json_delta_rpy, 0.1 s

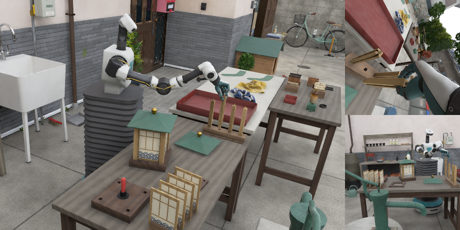R 742 -91 1041, 43 -17 -89, 41 91 2, 18, tips 15 30 124, 23 63 125, 6 63 125, -10 38 59, -21 39 54. Base. Camera 641 -2087 1758, -10 91 -40, 99 15 8

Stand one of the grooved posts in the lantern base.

{"arm": {"position": {"x": -4.6, "y": -26.9, "z": 6.4}, "rotation": {"roll": 0.3, "pitch": -0.3, "yaw": -3.0}, "grip": 0.04}}
